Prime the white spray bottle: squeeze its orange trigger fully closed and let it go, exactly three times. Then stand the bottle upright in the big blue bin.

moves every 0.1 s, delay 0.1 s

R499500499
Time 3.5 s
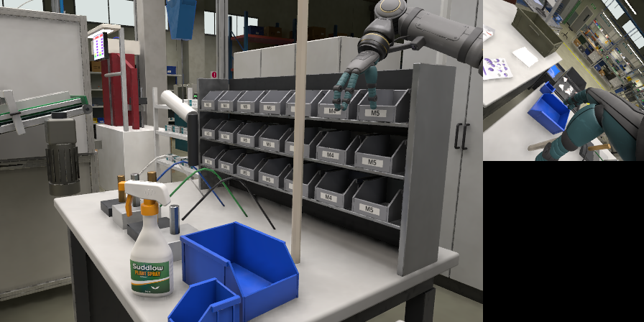C509 R561502449500600500417500444081t513490603i518589604m503590605e628495419

R497499497502502500500t500506501i500494501m500494500
R494499493504506501500t500511501i500489501m500488500
R488498488507511502500t500508501i500488501m500488500
R483499484509516503500t500505500i500496500m500495500
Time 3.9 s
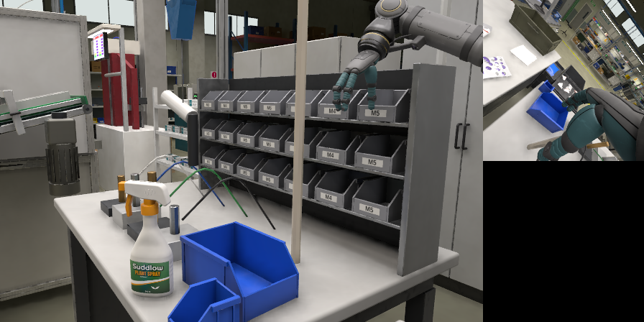C509 R560502449500600502416501446075t513495604i518582606m503584605e629494417

R477501482509520504500t500504500i500497500m500496500
R473503482508523505500t500506501i500497500m500498500
R468507483506525506500t501520500i500488500m500493500
R463510485503525507500t500503500i500499500m500499500
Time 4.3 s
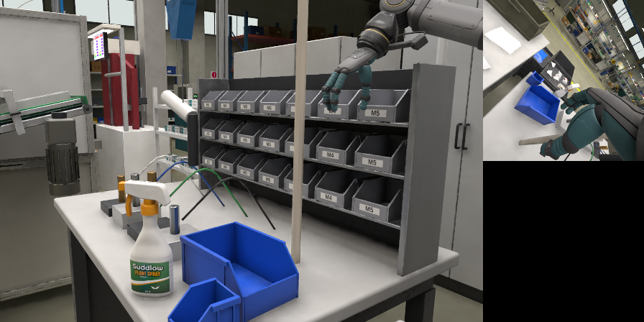C509 R553502444497599512406501466059t513504605i518575606m503576605e630489404

R459513486498524509500t500513499i500492500m500495500
R457515488494522511500t499491499i500505500m500502500
R456518489491520513500
R457520490488518514500
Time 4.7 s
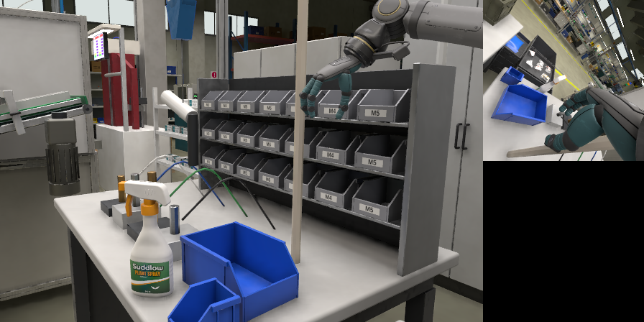C509 R541506440491599512401492491049t513510605i518571606m503573605e628487393

R457521491486516515500
R458522492485514516500
R459522491485513517500
R459523491484513517500
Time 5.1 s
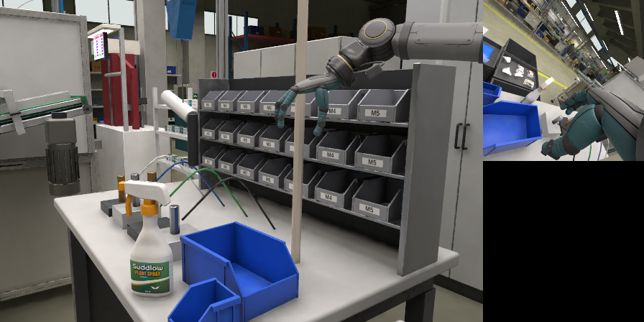C509 R527513437476597500403476511059t512503604i518575606m503575605e627487392

R459523491484512517500
R459523491484512517500
R459523491484513517500
R459523490484513517500
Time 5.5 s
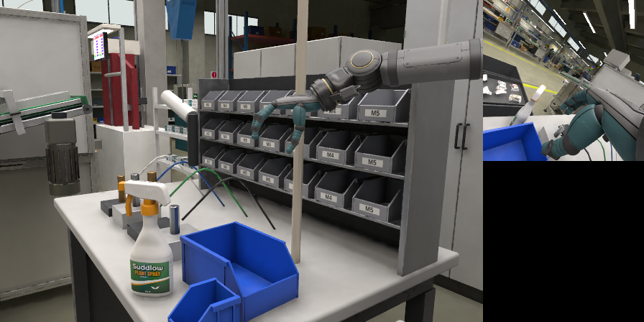C509 R516519434460591490410464526059t512503604i518575606m503575605e627488398

R460522490484514516500
R462521491484515515500
R463519492484516513500
R465518492484517512500
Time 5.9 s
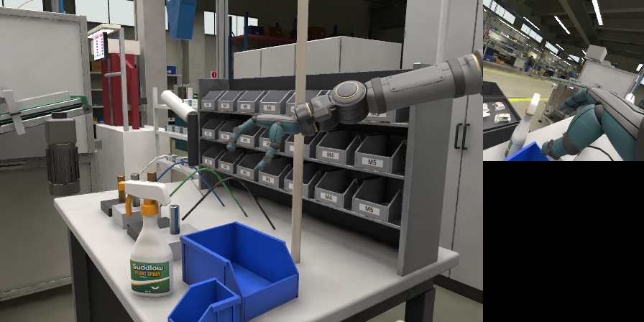C509 R502526431441579482425455548059t512503604i518575606m503575605e624490406

R466516493484517512500
R467515493484518511500
R469514494485518511500
R469513494485518510500
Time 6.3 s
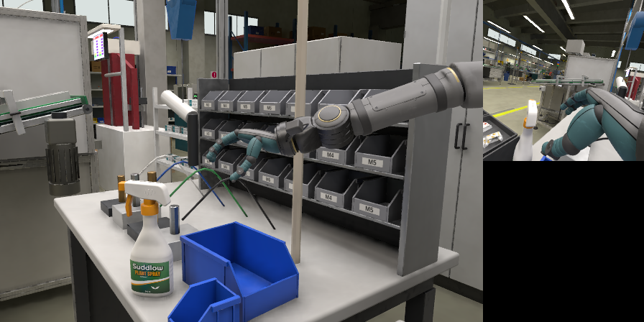C509 R492530430430569481439456566059t512503604i518575606m503575605e616492408

R471513495485519510500
R471512496485519509500
R472512496485519509500
R473511496485518509500
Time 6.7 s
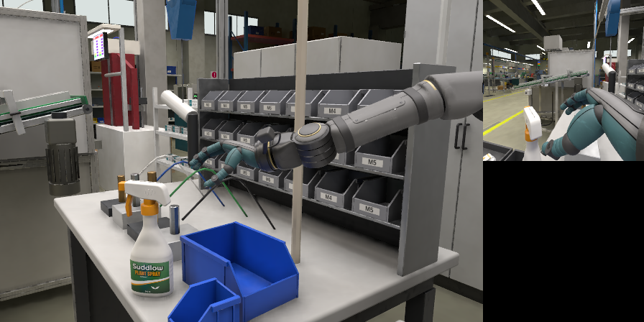C509 R481534428418556486461465585059t512503604i518575606m503575605e607496408

R476511496486517508500
R480509496488515507500
R486506497491511505500
R492503498
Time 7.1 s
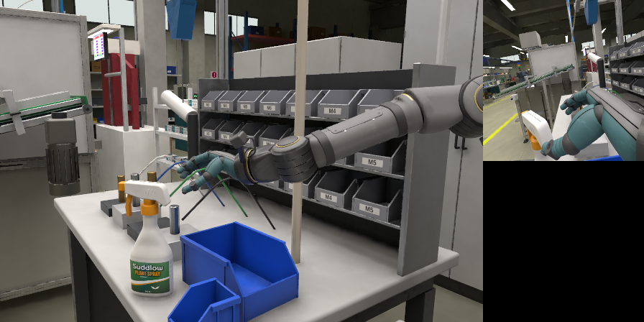C509 R474537428412547494480475595059t512503604i518575606m503575605e598502409

R496501499
hold
hold
hold
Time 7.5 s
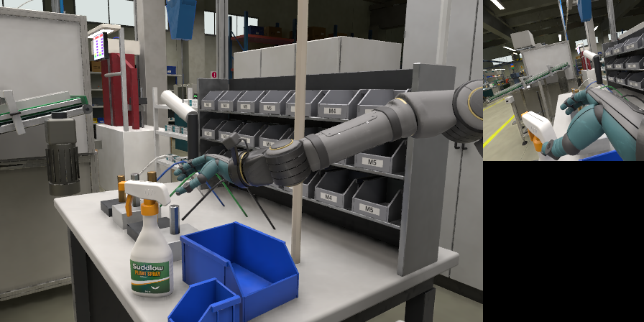C509 R472537427411545496484478596059t512503604i518575606m503575605e595504408

hold
hold
hold
R499499500
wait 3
R496501499498503501500t501505500i500499499m500497500
R492502499496506503500t501506500i500497499m500495500
R486504498493510504500t500506500i500496500m500495500
